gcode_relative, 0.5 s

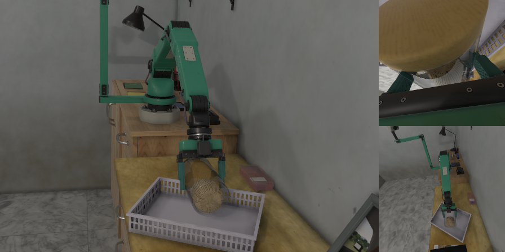R 688 -4 849, 43 0 -90, 1 100 0, 99. Camera 1659 -310 1314, -93 25 -28, 24 97 6

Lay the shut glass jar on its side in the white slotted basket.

G91 G1 X0.2 Y-0.5 Z-0.8 A0.2 B-0.2 C0.0 S80.0
